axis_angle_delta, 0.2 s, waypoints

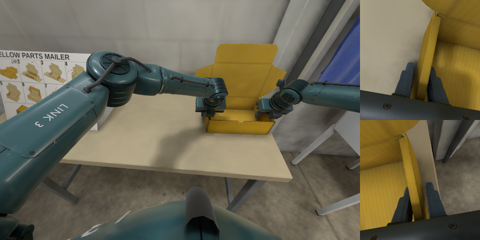R 623 -302 28, 46 3 -89, 5 -100 0, 22. L 609 -60 28, 46 2 -89, 6 -100 0, 22. Base. Head 6 44. Camera 112 8 460, 72 7 -69, 10 -99 0

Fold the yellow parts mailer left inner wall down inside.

right position: -0.2 -0.1 3.4; rotation: 0.63 0.78 0.00 0.7
left position: -0.2 0.1 3.4; rotation: -0.10 0.99 0.00 1.0
